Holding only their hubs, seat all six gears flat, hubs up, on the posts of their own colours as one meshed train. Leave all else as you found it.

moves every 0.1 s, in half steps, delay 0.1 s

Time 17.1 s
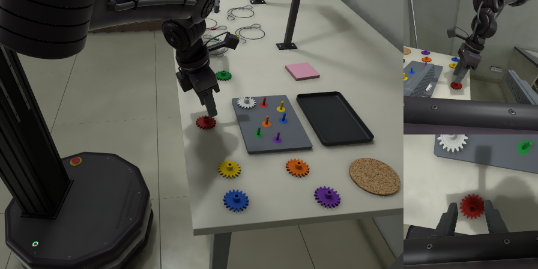C543 R507620405524596510537500407040e462531332 L496579455509507401402486490110e425532555

Re504520500 L499500498e498520504
Re503516501 L499500498e499518503
R499500498e504514502 Le498516501
Re504512502 Le498514501
hold
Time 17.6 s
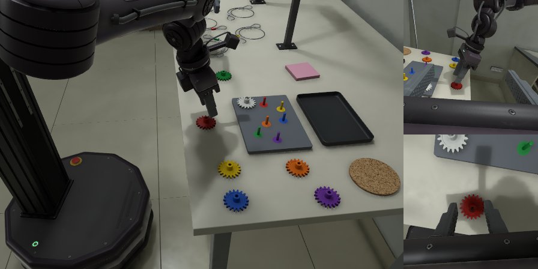C543 R507620405524596510537500407040e462536332 L496579455509507401402486490110e424537556

Re501506502 Le502510499
hold
R496502498
hold
hold
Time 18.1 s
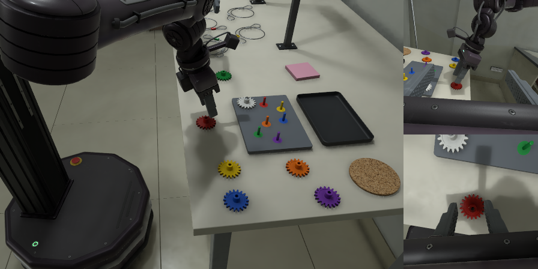C543 R507621405524597510537500407040e462537331 L496579455509507401402486490110e423538557

hold
R499516498500500500492
R500532496
R500534496
R498526497
R496516498
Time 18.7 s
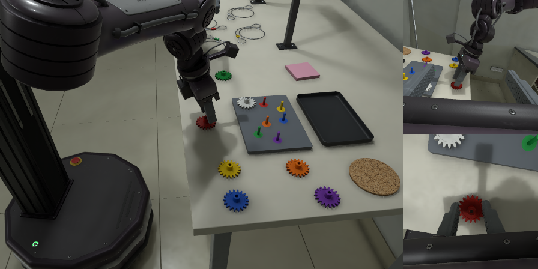C543 R507626404524597510537500407032e462540332 L496579455509507401402486490110e424538557

hold
hold
R499498498500500500468
hold
hold
